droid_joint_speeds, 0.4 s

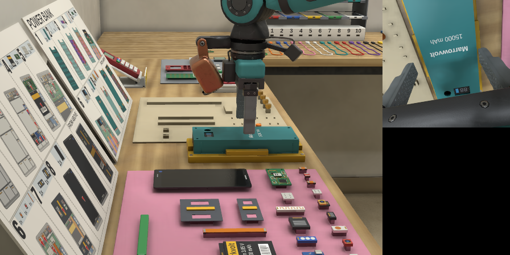R joints 18 8 98 0 74 -32, 700 -209 887, 0 0 -100, -25 97 0, 86. Camera 605 818 1208, 18 -93 -31, -98 -19 1

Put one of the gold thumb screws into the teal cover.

[0.28, 0.09, -0.16, 0.00, 0.07, -1.05, 0.79]
